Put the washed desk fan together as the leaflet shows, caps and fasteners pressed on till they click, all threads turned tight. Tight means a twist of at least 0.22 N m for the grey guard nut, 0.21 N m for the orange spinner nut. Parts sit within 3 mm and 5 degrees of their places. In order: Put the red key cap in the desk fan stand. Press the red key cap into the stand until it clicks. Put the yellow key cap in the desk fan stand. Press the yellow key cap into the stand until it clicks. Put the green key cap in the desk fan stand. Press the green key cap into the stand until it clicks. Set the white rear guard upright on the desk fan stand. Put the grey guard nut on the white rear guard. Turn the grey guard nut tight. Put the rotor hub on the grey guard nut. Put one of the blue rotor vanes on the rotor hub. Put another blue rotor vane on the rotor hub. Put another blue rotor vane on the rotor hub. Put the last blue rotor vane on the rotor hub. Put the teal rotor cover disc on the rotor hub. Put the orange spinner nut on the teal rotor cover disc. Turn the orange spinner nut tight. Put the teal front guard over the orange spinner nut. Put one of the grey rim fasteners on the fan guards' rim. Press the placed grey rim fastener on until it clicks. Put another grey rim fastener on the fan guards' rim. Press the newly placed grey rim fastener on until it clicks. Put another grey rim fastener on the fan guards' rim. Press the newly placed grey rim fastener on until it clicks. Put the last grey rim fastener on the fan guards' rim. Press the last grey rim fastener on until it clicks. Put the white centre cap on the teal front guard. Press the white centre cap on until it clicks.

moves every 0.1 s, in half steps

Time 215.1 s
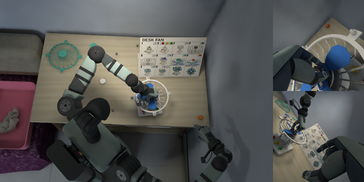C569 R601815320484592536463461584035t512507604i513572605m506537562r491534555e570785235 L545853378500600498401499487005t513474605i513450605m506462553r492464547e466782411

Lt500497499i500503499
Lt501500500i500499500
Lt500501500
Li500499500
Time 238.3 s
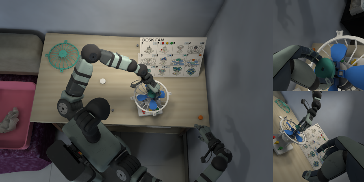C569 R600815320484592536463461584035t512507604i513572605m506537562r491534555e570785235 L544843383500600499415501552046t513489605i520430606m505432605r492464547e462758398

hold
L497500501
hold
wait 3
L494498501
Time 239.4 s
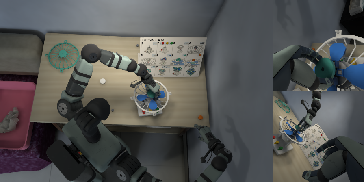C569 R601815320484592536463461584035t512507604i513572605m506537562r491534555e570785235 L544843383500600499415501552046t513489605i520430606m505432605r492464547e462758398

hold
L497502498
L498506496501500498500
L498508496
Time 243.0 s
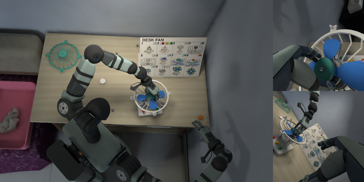C569 R601815320484592536463461584081t512490603i520589604m505590605r491534555e570785235 L544850383501600500415501553061t512498604i520423605m505424605r492466551e465761400

Lr500501504
Rt500504501i500499500m500498500 Lt500498500i500501500m500501500r500500504
R504514512498506499500t500509501i500496501m500495500 L494484501498500499500t500495500i500504500m500504500
R517538529495514497500t500512501i500493501m500492500 L490464505i499503500m500502500r500500501
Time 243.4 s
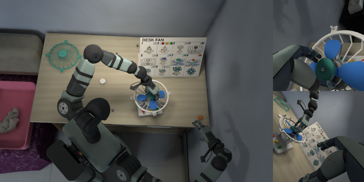C569 R602817322486592535465462586077t512496604i520584606m505586605r491534555e571785235 L544848383501600499415502552057t512495604i520426605m505426605r492466556e464761400

R528562546490526496500t500512501i500493500m500490501 L471452524498498496500t500499500i500501500
R537578558486538496500t500511500i500493499m500489500 L446448546497496493500t500499500i500501500e425486522
R540586565483546497500t500506500m500489500 L424448566495496490500m500502500
R541586567482552496500t500505500i500495499m500494500 L410450578491494488500
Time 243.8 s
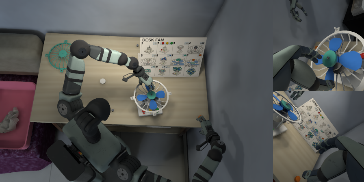C569 R611834334496596527490473596054t512507604i520575606m505573605r491534555e574786241 L532838393507600496414508550054t512494604i520427605m505427605r492466555e449757403

R542588568480554497500t500503500m500495500 L405452582491494485500i500501500
R545590568481556500500i500496500m500496500 L405452582491494485500
R546594566480558502500i500496500 L404454584491494485500
R546594563482556503500t500504500i500498500 L404458584491494485500
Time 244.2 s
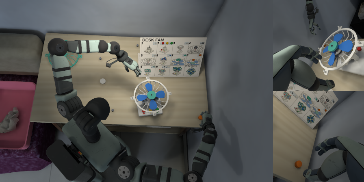C569 R621854348503599512529487595047t512510605i520570605m505569605r491534555e579785258 L512828411519598490413522545053t512494604i520428605m505428605r492466555e422760406

R542592561483552504500t500499500 L403460586493494484500
R541588558485546505500t500499500i500499500m500501500e512540618 L401458585493494484500
R533574546488536504500t500499500m501500500 L404458584492494486500
R523558531493526503500m501500500 L406460580493494489500
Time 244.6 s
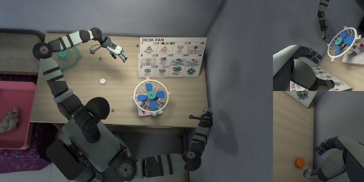C569 R629871358501600502556498583046t512510605i520569605m506569605r491534555e582792280 L493819428531594485415535540053t512494604i520428605m505428605r492466555e403768404

R516540519496516502500m500499500 L419466567496496491500
R508526510497508501500m499500500 L439474549499496494500e476530501
R505516503498504499500 L465484530e489526507
R503512499500504500500 L484492511
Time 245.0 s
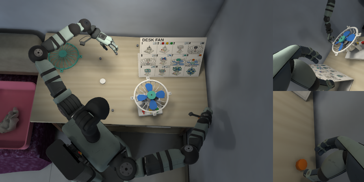C569 R630876361500600500561500579046t512510605i520569605m505569605r491534555e581796288 L482815438536592485416539537053t512494604i520428605m505428605r492466555e396774403

L497496501500500500500
hold
R499498497
L498498496
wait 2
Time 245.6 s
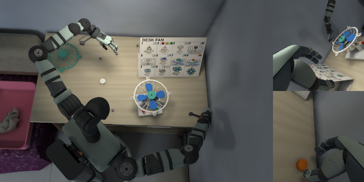C569 R631877361500600500562500579046t512510605i520569605m505569605r491534555e581797288 L482815438536592485416539537053t512494604i520428605m505428605r492466555e396775404

R499514497
R500536496
R500546493
R500542496
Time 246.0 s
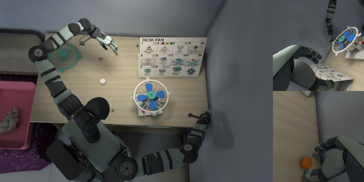C569 R631883360500600500562500579046t512510605i520569605m505569605r491534555e581800289 L482815438536592485416539537053t512494604i520428605m505428605r492466555e396775404

R499534497t500504500i500496500m500496500
R497526498t500505500i500495500m500495500
R499512497i500495500m500495500
R499504497t500504500i500495500m500495500
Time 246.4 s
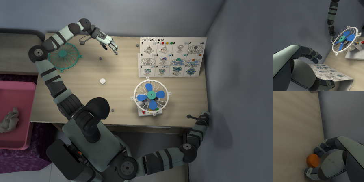C569 R631889360500600500562500579039t512513605i520565605m505565605r491534555e581804291 L482815438536592485416539537053t512494604i520428605m505428605r492466555e396775404

Rt500504500i500495500m500495500
Rt500504500i500495500m500495500
Rt500504500i500494500m500495500
Rt500504500i500494500m500495500
